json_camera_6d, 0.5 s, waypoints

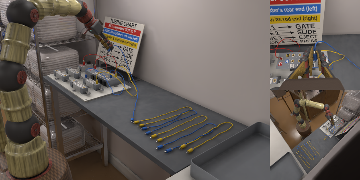R -142 -247 1570, 49 57 66, 62 30 -73, 11. Camera 635, 0 -92 -39
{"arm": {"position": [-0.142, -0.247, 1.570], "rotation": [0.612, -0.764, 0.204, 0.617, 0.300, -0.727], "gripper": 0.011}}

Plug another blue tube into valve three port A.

{"arm": {"position": [-0.163, -0.187, 1.660], "rotation": [0.494, -0.867, 0.060, 0.625, 0.306, -0.718], "gripper": 0.000}}
